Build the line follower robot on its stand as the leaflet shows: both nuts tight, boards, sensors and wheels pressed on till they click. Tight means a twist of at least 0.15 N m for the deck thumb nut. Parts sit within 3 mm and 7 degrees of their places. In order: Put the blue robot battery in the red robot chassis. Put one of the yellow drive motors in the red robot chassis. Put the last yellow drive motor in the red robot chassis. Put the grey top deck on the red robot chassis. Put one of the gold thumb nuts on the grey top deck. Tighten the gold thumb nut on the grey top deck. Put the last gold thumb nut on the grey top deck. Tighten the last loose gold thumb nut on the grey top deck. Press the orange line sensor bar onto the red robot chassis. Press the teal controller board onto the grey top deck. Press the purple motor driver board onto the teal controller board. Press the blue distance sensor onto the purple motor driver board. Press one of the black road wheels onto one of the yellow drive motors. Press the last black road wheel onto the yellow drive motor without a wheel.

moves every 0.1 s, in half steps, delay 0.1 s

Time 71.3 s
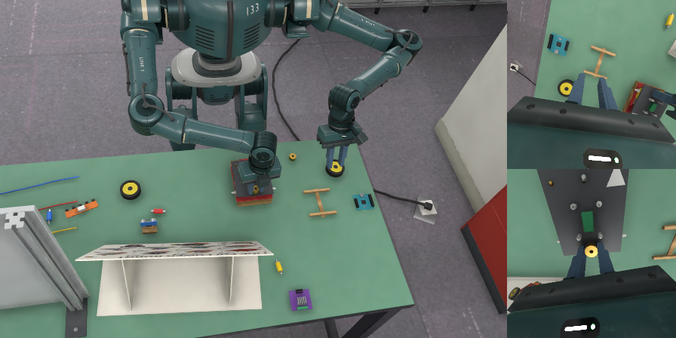C556 R533784421500600500600500509022e459722433 L588762431509595469404500473025e633714505

R500500500498620501500
R500500500498620501500e499518505
R502500499498618501500
R502500499498618501500
R502500499498620501500
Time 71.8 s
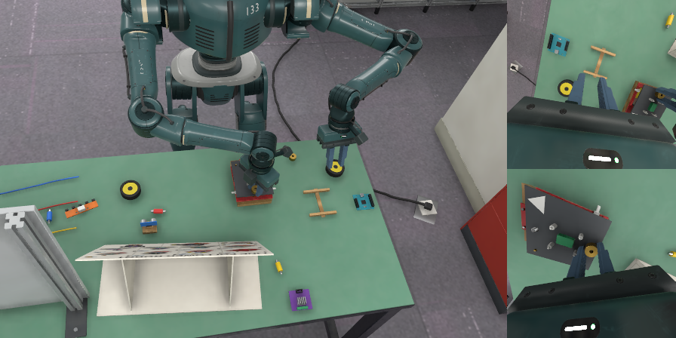C556 R533784421500600500553500415022e459726435 L588762431509595469404500473025e633714505

R502500499497620499500
R501500497497620499500e501524509
R501502497499622498500
R501502497497622499500
R501502497498620501500
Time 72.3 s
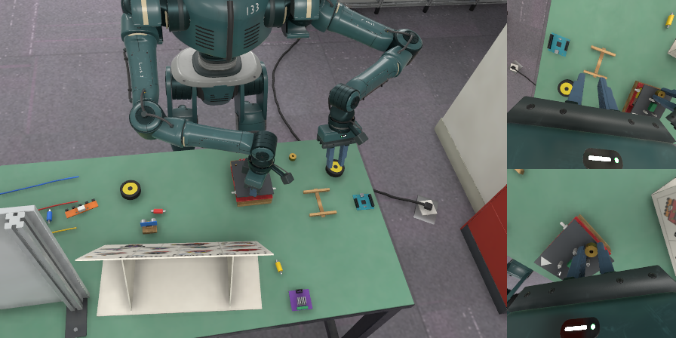C556 R533784421500600500438500421022e460732437 L588762432509595469404500473025e633714505

R501502497498620501500
R501502497498620501500
R501502497498622501500
R501502497498620501500
R501502497498622501500e510530517
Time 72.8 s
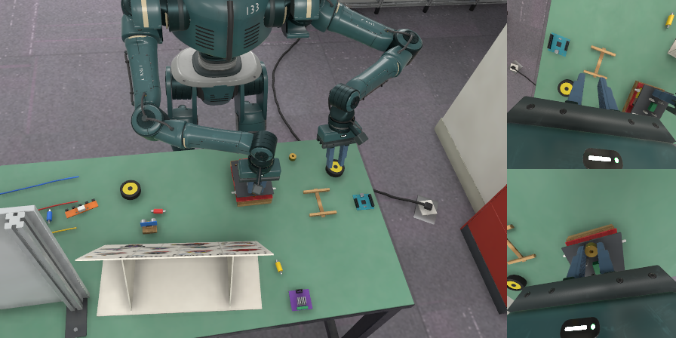C556 R534784421500600500402500521022e461737439 L588762431509595469404500473025e633714505

R499502498498620501500
R499502498498620501500
R499502498499620503500
R499502498499610503514
R499502498500572500506
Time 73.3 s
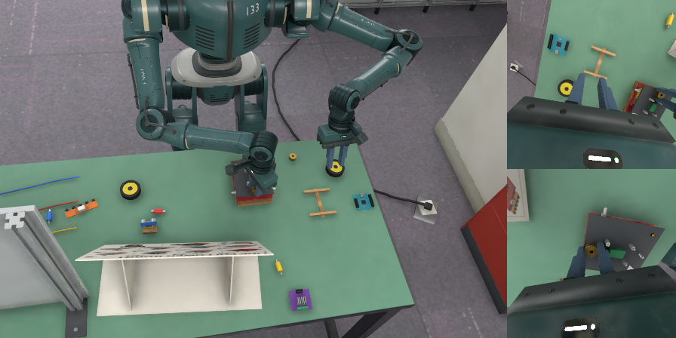C556 R534784421500600500464500593022e463744444 L588762431509595469404500473025e633714505

R499502498500526500500
hold
R501498502500496500500
R501490502500476500500
R500482500500450500500
